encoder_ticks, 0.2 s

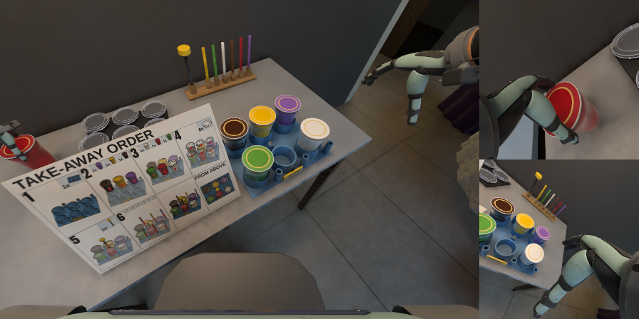R joints 57 98 -32 128 110 -79 61, 420 -288 327, 0 0 -100, 97 25 0, 81, tips 9 -24 96, 19 102 98, 3 101 103. L joints 66 91 -96 71 85 -36 70, 470 667 106, 0 1 -100, -70 -72 -1, 81, tips 6 10 102, 20 -84 102, 3 -84 104. Torso joints 287. Base. Head 0 52. Camera 109 1 583, 55 0 -83, 0 -100 0
2691,3161,1689,3504,3304,1145,2746,81,9,-24,96,19,102,98,3,101,103,2794,3086,960,2854,3011,1633,2848,81,6,10,102,20,-84,102,3,-84,104,287,0,0,2048,2048,2635

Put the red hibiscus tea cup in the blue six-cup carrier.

2691,3160,1688,3504,3304,1144,2746,81,9,-25,96,19,102,98,3,101,104,2794,3085,960,2852,3017,1632,2843,66,6,-12,105,18,-69,103,3,-72,105,287,0,0,2048,2047,2635
